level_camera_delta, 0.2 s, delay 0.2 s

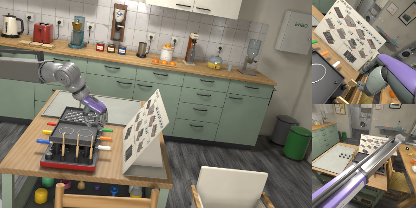R -157 513 1052, -1 100 0, 98 1 19, 20, tips 15 30 122, 23 65 123, 6 65 123, -9 31 78, -18 32 70. Base. Camera 1580, 6 34 94, 99 -17 0

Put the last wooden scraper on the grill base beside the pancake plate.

R501452501500500500501t500500500i500500500m500500500r500500499l501500500 B500500500
